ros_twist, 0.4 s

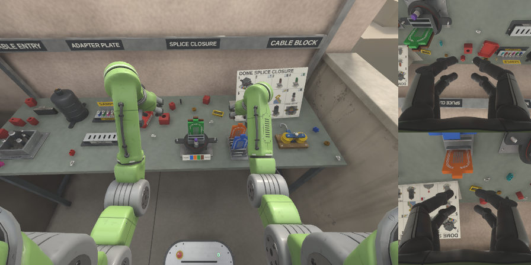R 681 -197 1010, 50 2 -87, -3 100 0, 39, tips 18 -28 146, 18 28 146, -18 27 146, -18 -27 146. L 584 188 1132, 50 0 -87, 0 100 0, 29, tips 18 23 147, 18 -22 146, -18 -22 146, -18 22 146. Base. Head 0 52. Camera 109 0 1598, 61 0 -79, 0 -100 0

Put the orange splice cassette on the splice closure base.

right_twist: {linear: {x: 0.006, y: -0.037, z: -0.099}, angular: {x: 0.00, y: 0.00, z: 0.00}}
right_gripper: {position: 0.039}
right_thumb: {thumb_x: 0.000, thumb_y: 0.000, thumb_z: 0.000}
right_index: {index_x: 0.000, index_y: 0.000, index_z: 0.000}
right_middle: {middle_x: 0.000, middle_y: 0.000, middle_z: 0.000}
right_ring: {ring_x: 0.000, ring_y: 0.000, ring_z: 0.000}
left_twist: {linear: {x: 0.000, y: -0.001, z: 0.000}, angular: {x: 0.00, y: 0.00, z: 0.00}}
left_gripper: {position: 0.029}
left_thumb: {thumb_x: 0.000, thumb_y: 0.000, thumb_z: 0.000}
left_index: {index_x: 0.000, index_y: 0.000, index_z: 0.000}
left_middle: {middle_x: 0.000, middle_y: 0.000, middle_z: 0.000}
left_ring: {ring_x: 0.000, ring_y: 0.000, ring_z: 0.000}
cmd_vel: {linear: {x: 0.000, y: 0.000}, angular: {z: 0.000}}
head: {pan: 0.00, tilt: 0.00}
